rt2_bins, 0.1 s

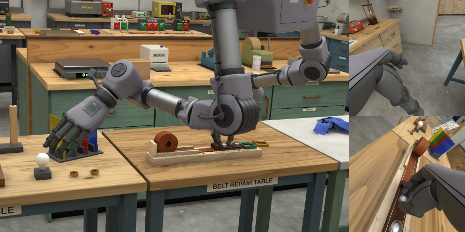R 330 -402 57, 1 -2 -100, 59 80 -1, 16, tips 16 31 124, 22 62 126, 5 61 125, -12 43 56, -28 40 51. L 328 412 248, 48 9 -87, 17 -98 0, 96, tips 15 12 123, 26 -105 124, 5 -106 125, -16 -106 122, -40 -102 103. Base. Camera -661 1327 682, 56 -79 -26, -80 -59 6

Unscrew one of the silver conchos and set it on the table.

0 128 128 128 128 130 170 251 128 128 128 128 128 128 128 128 128 128 128 128 128 128 128 128 128 128 128 128 128 0 128 128 128 128 128 128 128 128 128 128 128 128 128 128 128 128 128 128
